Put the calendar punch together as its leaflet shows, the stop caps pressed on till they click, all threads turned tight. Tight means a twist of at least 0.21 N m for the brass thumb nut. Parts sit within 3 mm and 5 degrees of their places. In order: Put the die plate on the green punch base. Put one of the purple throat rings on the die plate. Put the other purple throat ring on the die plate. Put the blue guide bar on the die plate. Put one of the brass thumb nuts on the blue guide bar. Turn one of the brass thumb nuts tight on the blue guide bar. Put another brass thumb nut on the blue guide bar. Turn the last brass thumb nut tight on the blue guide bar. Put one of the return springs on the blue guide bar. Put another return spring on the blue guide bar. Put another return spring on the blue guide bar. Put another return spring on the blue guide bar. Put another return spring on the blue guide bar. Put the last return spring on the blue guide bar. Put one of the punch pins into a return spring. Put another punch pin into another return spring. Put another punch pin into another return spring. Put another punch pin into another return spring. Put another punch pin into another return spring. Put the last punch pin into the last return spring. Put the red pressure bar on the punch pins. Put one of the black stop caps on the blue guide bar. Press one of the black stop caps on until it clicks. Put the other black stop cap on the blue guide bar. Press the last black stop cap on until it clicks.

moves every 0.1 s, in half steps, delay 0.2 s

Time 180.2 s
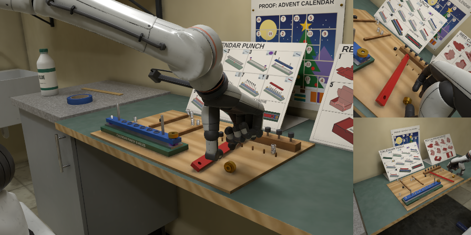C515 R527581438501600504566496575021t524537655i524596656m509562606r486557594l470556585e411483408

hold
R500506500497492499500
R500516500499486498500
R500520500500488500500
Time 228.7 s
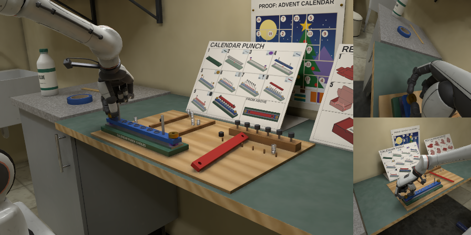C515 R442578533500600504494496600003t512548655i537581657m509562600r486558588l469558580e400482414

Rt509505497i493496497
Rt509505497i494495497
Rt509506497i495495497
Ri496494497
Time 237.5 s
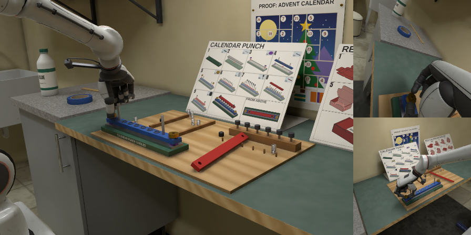C515 R443578533500600504493496600014t524540655i526589656m509562600r486558588l469558580e400482414

Rt487506500i512494500
Rt493506499i507494499
Rt499508499i500493499
Rt503510498i495491498
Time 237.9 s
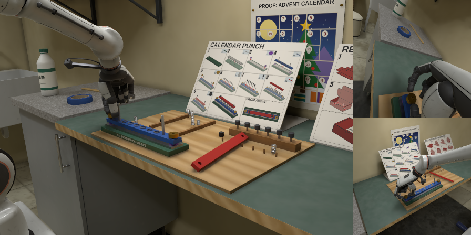C515 R442579533499600504494496600009t511543655i540585657m509562600r486558588l469558580e400482414

Rt504510498i495492498
Rt505507498i496495498
Rt506506497
Rt507505497i495496497
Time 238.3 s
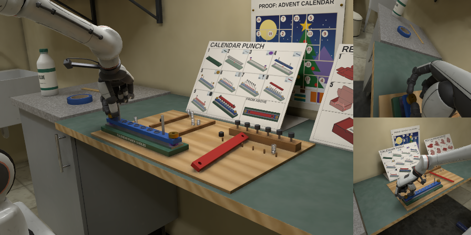C515 R442578533500600504494496600002t511548655i538580657m509562600r486558588l469558580e400482414

Rt508505497i494496497
Rt509505496i494496496
Rt508506496i494495496
Rt508506497i495494496
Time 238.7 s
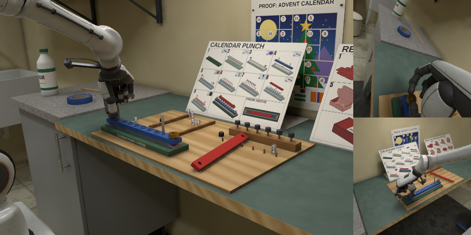C515 R442578533500600504493496600006t516546655i533583657m509562600r486558588l469558580e400482414

R501500497t507506498i496494497
hold
Rt502497500i498502500
Rt501495500i499505500
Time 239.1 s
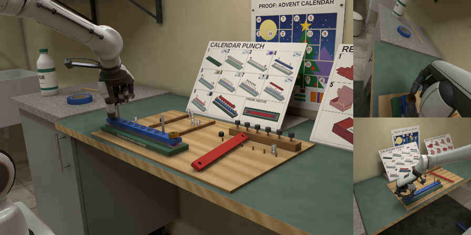C515 R443578533500600504493496600008t524544655i526585657m509562600r486558588l469558580e400482414

Rt499495500i501505500
Rt493498500i506502500
Rt488502500i512498500
Rt486505500i513495500
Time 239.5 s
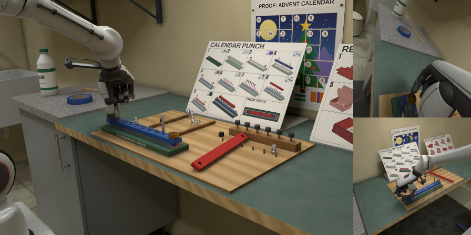C515 R443579533500600504493496600015t522540655i528590656m509562600r486558588l469558580e400482414

Rt490506499i509494499
Rt497507499i502493499
Rt502510498i497492498
Rt505511498i495491498
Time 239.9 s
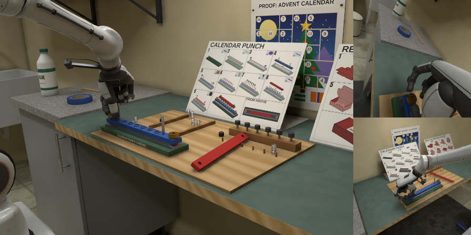C515 R442579533500600504494496600007t510545655i541583656m509562600r486558588l469558580e400482414

Rt505507498i496494498
Ri496495498
Rt506505497i495496497
Rt507505497i494496497
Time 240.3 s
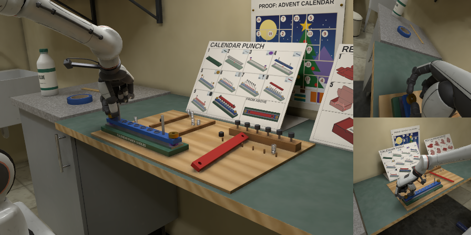C515 R442578533500600504494496600002t512548655i538580656m509562600r486558588l469558580e400482414

Rt509505497i494496497
Rt509505497i494496497
Rt508506497i494495497
Rt507506497i495494496
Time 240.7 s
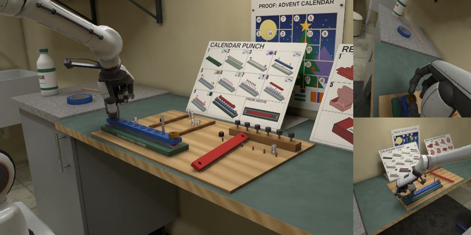C515 R442578533500600504493496600006t519546655i532584657m509562600r486558588l469558580e400482414

Rt506507497i497494497
Rt503499499i498501499
Rt501496500i499504500
Rt500495500i500505500
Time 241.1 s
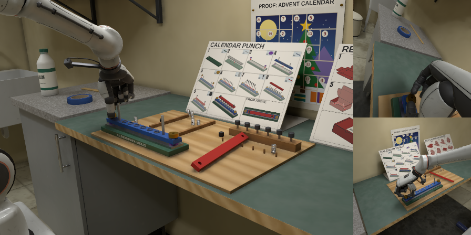C515 R443578533500600504493496600009t524544655i526586656m509562600r486558588l469558580e400482414

Rt496496500i504503500
Rt491500500i510499500
Rt486504500i513496500
Rt487506500i511494500
